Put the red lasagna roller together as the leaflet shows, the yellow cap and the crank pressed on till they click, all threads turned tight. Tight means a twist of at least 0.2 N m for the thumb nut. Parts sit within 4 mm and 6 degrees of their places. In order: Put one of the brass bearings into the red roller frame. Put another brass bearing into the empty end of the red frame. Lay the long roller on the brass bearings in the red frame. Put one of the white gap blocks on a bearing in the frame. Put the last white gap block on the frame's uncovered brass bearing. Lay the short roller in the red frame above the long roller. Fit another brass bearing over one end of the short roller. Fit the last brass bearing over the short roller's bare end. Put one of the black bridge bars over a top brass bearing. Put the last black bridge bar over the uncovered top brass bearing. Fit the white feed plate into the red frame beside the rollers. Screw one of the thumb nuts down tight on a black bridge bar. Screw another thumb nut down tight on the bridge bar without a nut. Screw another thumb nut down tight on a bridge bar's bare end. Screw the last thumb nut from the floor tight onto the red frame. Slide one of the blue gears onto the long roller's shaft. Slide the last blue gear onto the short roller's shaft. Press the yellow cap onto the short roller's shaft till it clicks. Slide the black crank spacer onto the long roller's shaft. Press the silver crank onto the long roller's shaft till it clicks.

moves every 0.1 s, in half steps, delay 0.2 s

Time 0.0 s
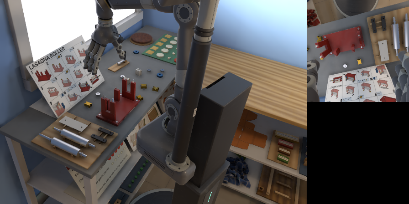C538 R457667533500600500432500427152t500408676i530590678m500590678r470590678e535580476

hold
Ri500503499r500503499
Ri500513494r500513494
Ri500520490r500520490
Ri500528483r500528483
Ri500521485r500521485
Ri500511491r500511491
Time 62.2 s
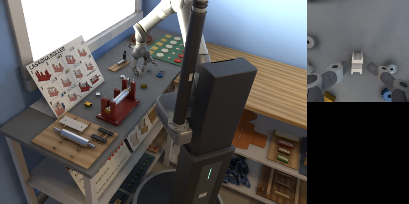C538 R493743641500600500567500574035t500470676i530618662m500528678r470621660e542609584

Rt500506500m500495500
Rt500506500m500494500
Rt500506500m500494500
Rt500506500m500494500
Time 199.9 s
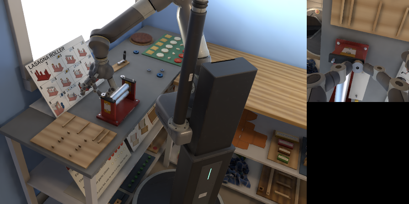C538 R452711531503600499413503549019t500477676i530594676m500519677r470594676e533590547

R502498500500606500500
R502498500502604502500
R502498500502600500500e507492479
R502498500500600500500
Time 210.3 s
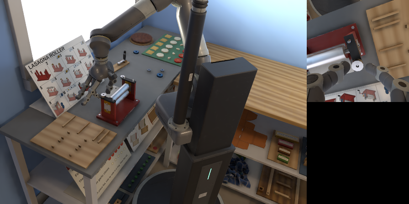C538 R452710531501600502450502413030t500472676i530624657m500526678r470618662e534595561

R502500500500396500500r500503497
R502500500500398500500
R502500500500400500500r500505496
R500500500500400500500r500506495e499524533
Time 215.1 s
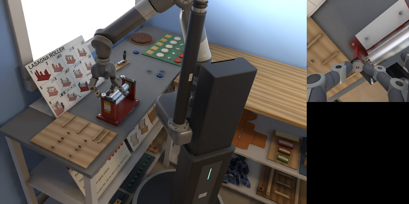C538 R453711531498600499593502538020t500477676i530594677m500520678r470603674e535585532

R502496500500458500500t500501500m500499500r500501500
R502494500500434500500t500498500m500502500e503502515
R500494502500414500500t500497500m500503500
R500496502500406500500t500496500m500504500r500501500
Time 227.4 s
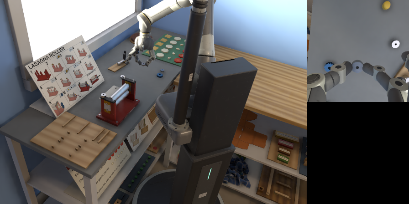C538 R496718625500600501400500494019t500477675i530595676m500519678r470595676e561596571

R468442428498410500500
R467454425498410500500
R465466423498408498500e509488477
R462482418498408498500
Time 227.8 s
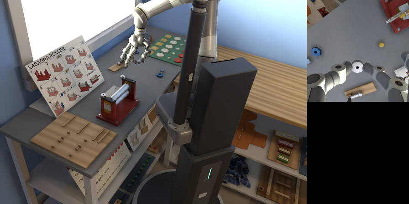C538 R490706611500600501422500438019t500477675i530595676m500519678r470595676e563590562

R461494414498410500500
R462500412498410500500
R463500414498412500500
R468500428498424500500
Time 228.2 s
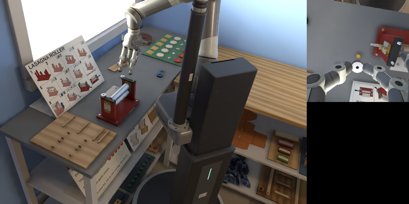C538 R482703592500600501482501402019t500477675i530595676m500519678r470595676e564589560

R475504444498438500500
R483516464498460502500
R492524482500484502500
R497516493500496500500
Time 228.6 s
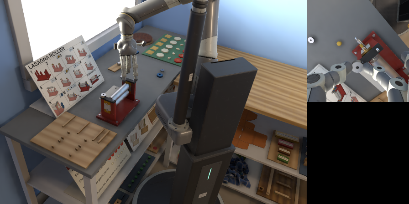C538 R475705577500600500538500407019t500477675i530595676m500519678r470595676e562591563

hold
hold
hold
R500502500497500503500
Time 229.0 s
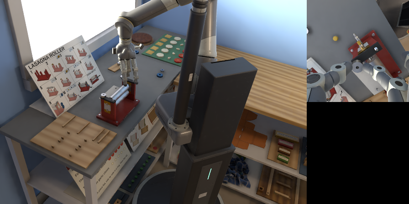C538 R475707576501600501540500408019t500477675i530595676m500519678r470595676e561591564

R500504500495500505500
R502504502
R502504502
R500506500
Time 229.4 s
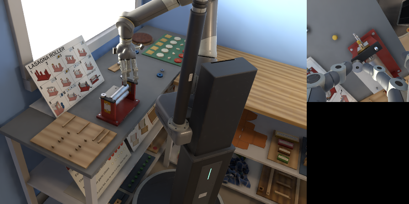C538 R475708576498600498539499408019t500477675i530595676m500519678r470595676e562592565

R500508500
R500508500
R500508500
R500506500
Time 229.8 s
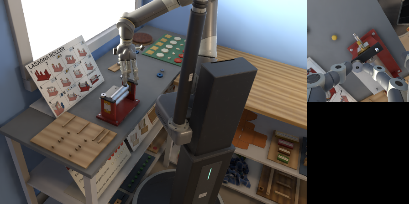C538 R475709576498600498540499408019t500477675i530595676m500519678r470595676e562593566

R500504500
hold
hold
R500500500502522498500t500512496m500481493
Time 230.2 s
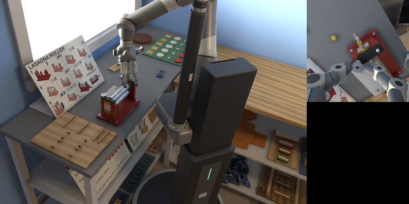C538 R475710576498600498540499408019t500477675i530595676m500519678r470595676e562593566

R500500500502550498500t500511496m500483493
R500500500504574499500m500484494
R500500500504594499500t500510497m500485495e477482462
R500500500502604498500t500509497m500485495
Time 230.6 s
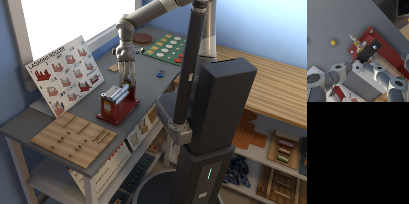C538 R475710576499600501506501400020t500477675i530595676m500520678r470595676e559590561

R500500500500606498500
R500500500500608498500m500486495
R500500500500608500500
R500500502500608500500t500509497
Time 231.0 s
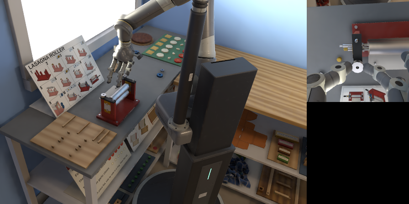C538 R474710576502600501424502436020t500476675i530595676m500520678r470595676e554587554

R500500500500606500500
R500500500500604500500
R500500500500604500500
R500500502500602500500
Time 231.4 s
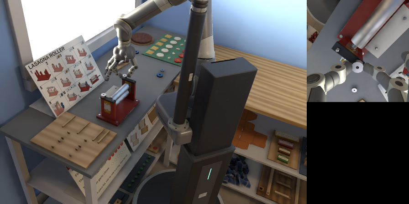C538 R474710576502600500401502513020t500476675i530595676m500520678r470595676e550586549

R500500502500602500500
R500500500500602500500
R502500500500602500500e498498491
R502500500500602500500
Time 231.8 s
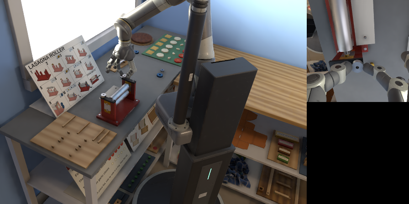C538 R475710576501600498440502580020t500476676i530595676m500520678r470595676e548585545

R502500500500602500500
R500500500500602500500
R500500500500600500500
R502500500500598500500
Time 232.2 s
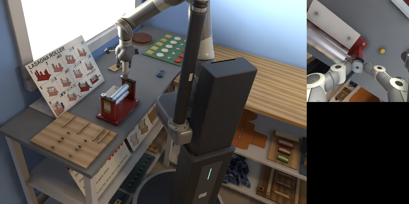C538 R475710576500600498505502600020t500476676i530595676m500520678r470595676e547584543

R502500500500596500500
R500500500500596500500
R500500500500596500500
R500500500502594500500
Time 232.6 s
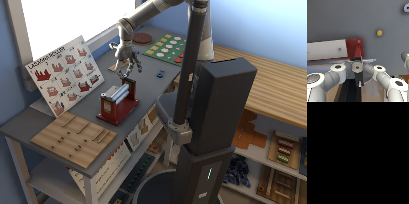C538 R475710576498600498578502562020t500476676i530595676m500520678r470595676e547584539

R500500500502594500500
R500500500500594500500
R500500500500594500500
R500500500500594500500
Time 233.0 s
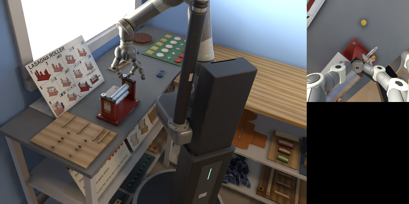C538 R475710576498600500600502503020t500476676i530595676m500520678r470595676e546583537

R500500500500582500500
R500500500500544500500
R502500500502512500500
hold
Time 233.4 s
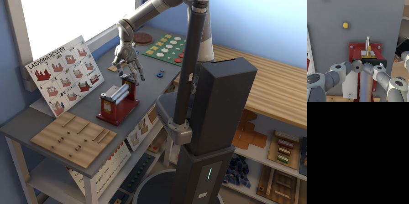C538 R475710576498600501586502449020t500476676i530595676m500520678r470595676e545583535

hold
R500498500498488500500t500506498m500491497
R500498500498472500500t500501500m500498500
R502496502500446500500t500499500m500501500
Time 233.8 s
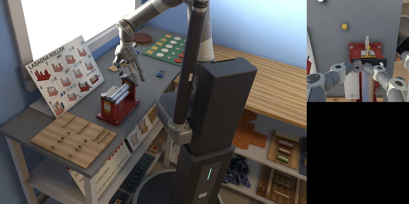C538 R475710576498600501589502454020t500476676i530595676m500520678r470595676e546583535

R502496502500420500500t500497500m500502500
R500498500500408500500t500496500m500504500e508502512
R500500500500406500500
R500498502500406500500
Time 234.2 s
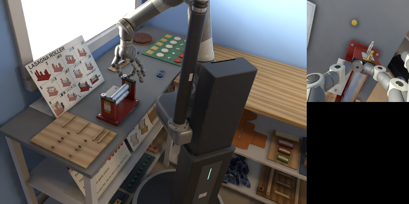C538 R475710576498600500599502514026t500473676i530595676m500523678r470595676e547583537

R500498502500406500500i500514492m500502500r500515492
R500500502500406500500i500519489r500517491
R500500500500406500500i500520488r500519488
R498500500498404500500i500517488m500501500r500516489
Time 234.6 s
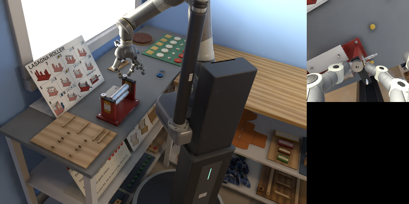C538 R475710576499600499571502571030t500472676i530606670m500525678r470606671e547584539

R498500500498402500500r500512490
R500500500500402500500i500507494r500508494
R500500500500402500500r500503497
R500500500500402500500r500503497e506504520
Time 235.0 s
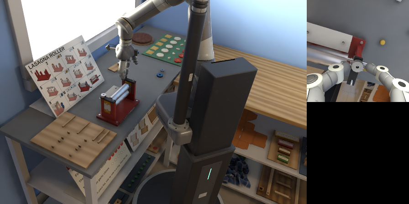C538 R475710576500600498503502600031t500472676i530622659m500526678r470621661e547584541

R500500500500400500500i500501499r500505496
R500500500500400500500
R498500498500398500500r500504496
R498500500500398498500r500501499
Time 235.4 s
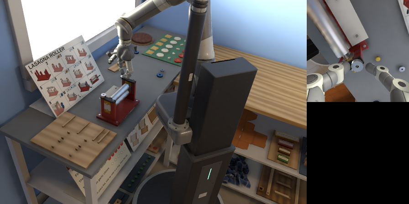C538 R475710576501600499432502573031t500472676i530624657m500526678r470624658e549585545

R500500500500400498500
R500500500498398500500
R500500498500394500500e514506521
R500500498500394500500
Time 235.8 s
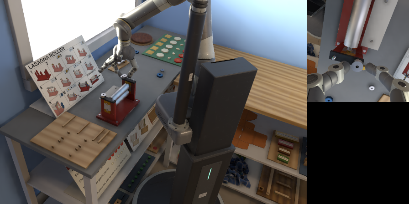C538 R474710576502600500400502502031t500472676i530624657m500526678r470625657e550586548

R502500498500394500500
R502500498500394500500
R502500500500394498500
R502500500500394498500
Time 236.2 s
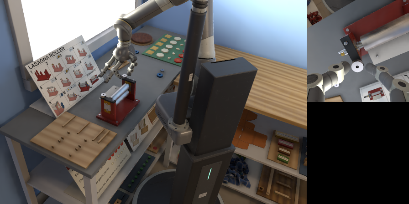C538 R474710576501600502431502427031t500472676i530624657m500526678r470625657e554587552

R500500500500394500500
R500500500500394500500e525514538
R502500500500394500500
R502502500500394500500
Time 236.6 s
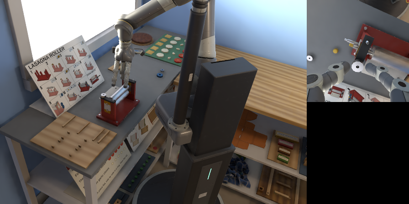C538 R475710576499600503518503402031t500472676i530624657m500526678r470625657e558589559

R502504500500394500500
R500506500500402500500
R500506500500440500500
R500502500
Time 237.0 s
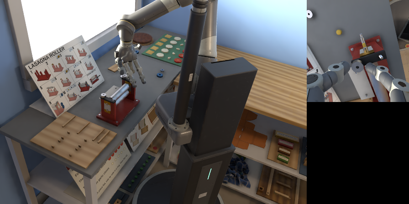C538 R475710576498600502577503437031t500472676i530624657m500526678r470625657e563594568

hold
hold
Rt500504500m500495500
R500500498500504500500t500505500m500494500
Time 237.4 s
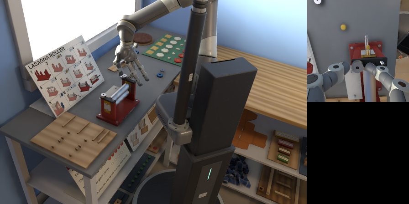C538 R475711576498600502582503443031t500472676i530624657m500526678r470625657e563595569

R500500498500512500500t500505500m500494500
R500500500500522500500t500501500m500494500
R500500500500554500500t500502499m500496498
R500500500500588498500t500505498i500496503m500491496r500496503
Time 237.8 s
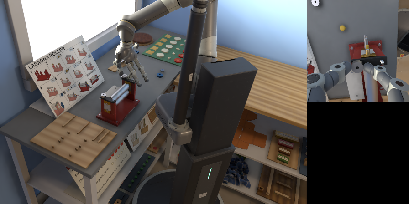C538 R475711576498600502577503436023t500475676i530624657m500521679r470625657e563594568

R498500500500604500500t500509497i500493506m500487495r500493506
R498500500500606500500t500509497i500492506r500493506
R500498500500604500500i500492506m500488496r500492506
R498498500500604500500i500492506r500492506
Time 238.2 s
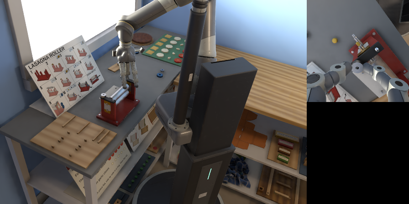C538 R475711576500600502502502400019t500476675i530617663m500519678r470618663e557589560

R500498500500606500500i500492505r500492506
R500498502500604500500i500492505r500492505
R500498502500604500500i500492505r500492505
R500500502502604500500i500492504r500492505e489496483
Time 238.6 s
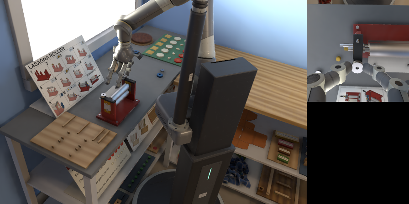C538 R474711576502600501429502430019t500476675i530608669m500519678r470608670e553587553

R500500500502604500500i500492504r500492504
R500498502500604500500i500493504
R500498502500604500500
R502498500500606500500i500495503r500495502
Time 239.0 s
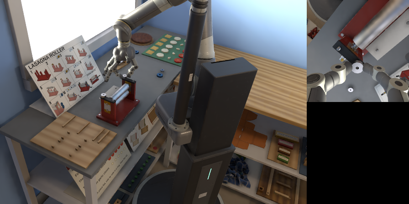C538 R474711576503600500400503494019t500476675i530599673m500519678r470599674e550586549

R502498500500606500500
R502498500500604500500
R502498500502604500500
R502498500502602500500
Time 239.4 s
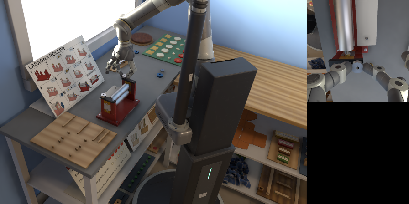C538 R474711576502600498435503576019t500476675i530595676m500519678r470595676e548585546

R502498500500600500500
R502498500500600502500
R502498498500600500500
R502498498500598500500
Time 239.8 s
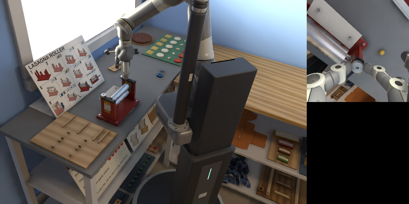C538 R475711576500600498507502600019t500476675i530595676m500519678r470595676e547584542

R502500500500596500500
R502498498500596500500
R500498498500596500500
R500498498502596500500
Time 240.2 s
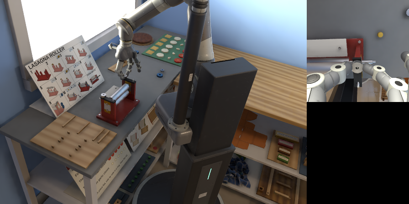C538 R475711576499600498574502567019t500476675i530595676m500519678r470595676e546584539

R500498498502596500500
R500498498500590500500
R500498500500558500500
R500498500500520500500
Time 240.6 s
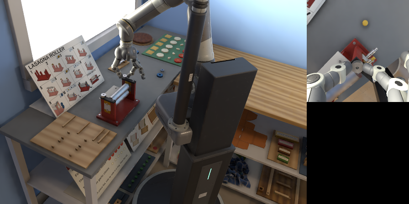C538 R475711576498600500599502511019t500476675i530595676m500519678r470595676e546583537

hold
hold
R500498500500488500500t500504499m500493498e507500506
R500496500500472500500t500501500m500499500
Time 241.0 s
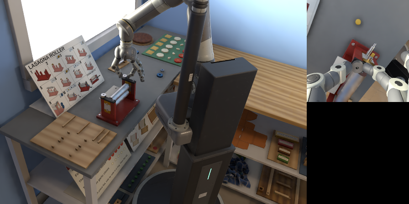C538 R475711576498600500600502502019t500477675i530595676m500519678r470595676e546583536

R500494500500444500500t500499500m500501500
R500494500500420500500t500497500m500503500
R500496500500408500500t500496499m500503499
R500498502500404500500m500502499
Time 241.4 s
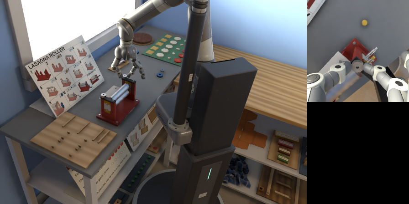C538 R475710576498600499591502541024t500475676i530595676m500522679r470595676e547584538

R500500502498402500500t500499500
R500500500498402500500i500515492m500503500r500514493
R500500500500402500500i500520489r500520489
R500500500500402500500i500520488r500522486
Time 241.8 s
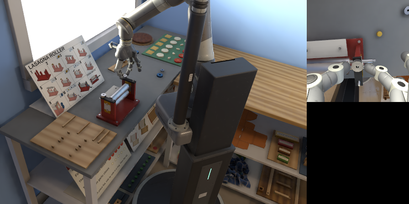C538 R475710576500600498529502596029t500472675i530602673m500525678r470602673e547584540

R498500500498402500500t500499500i500515489r500516489
R498500500498402500500i500510491r500511492e506502522
R500500500500400500500i500507494r500506495
R500500500500398500500
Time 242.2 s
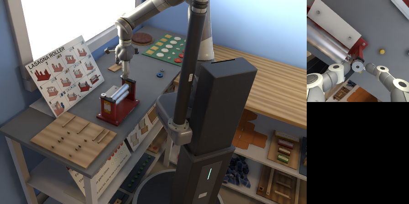C538 R474710576501600498463502593030t500472676i530620661m500526678r470622660e548585543

R500500500500398500500i500503498r500503498
R500500500500398500500r500504496
R500500498500400500500r500502498
R500500498500400500500r500501499
